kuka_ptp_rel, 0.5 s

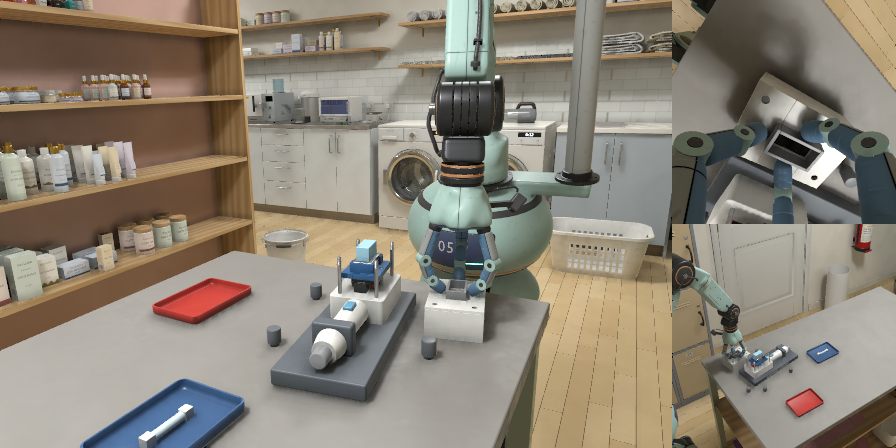R joints -12 25 115 -4 31 4, 412 94 861, 1 0 -100, 98 20 0, 37, tips 0 -26 145, 23 13 145, -24 12 145. Torso joints 256. Base. Camera 1119 284 1145, -84 -47 -26, -48 88 -3

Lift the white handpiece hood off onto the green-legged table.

PTP_REL {A1 0.11, A2 -2.87, A3 -0.08, A4 0.38, A5 2.90, A6 -0.04}
GRIP(61.3)
SET_thumb({thumb_x 0.0, thumb_y -7.9, thumb_z 1.0})
SET_index({index_x 7.6, index_y 5.3, index_z 0.5})
SET_middle({middle_x -5.3, middle_y 4.0, middle_z 0.7})
